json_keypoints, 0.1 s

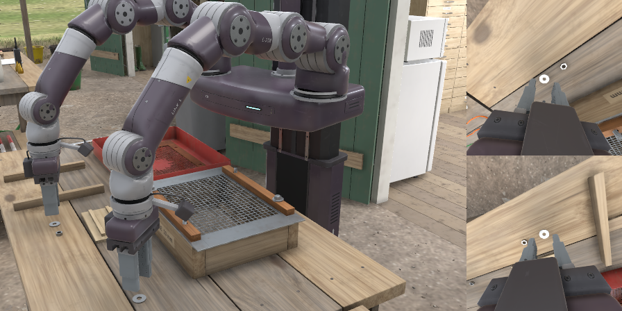R 565 -156 48, 1 0 -100, -48 -88 -1, 34. L 588 212 49, 1 -1 -100, -88 -47 -1, 34. Base. Camera 979 843 532, -66 -67 -34, -71 70 0
{"right": {"points": [563.7, -156.2, 168.1, 578.2, -132.1, 48.3, 552.2, -180.0, 47.9]}, "left": {"points": [586.8, 212.5, 168.8, 564.3, 199.1, 48.6, 612.3, 224.7, 49.1]}, "base": [0.0, 0.0, 0.000]}

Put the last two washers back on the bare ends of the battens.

{"right": {"points": [564.5, -156.7, 164.7, 579.0, -132.6, 44.9, 553.0, -180.5, 44.5]}, "left": {"points": [587.6, 212.0, 165.0, 565.1, 198.6, 44.8, 613.1, 224.1, 45.2]}}
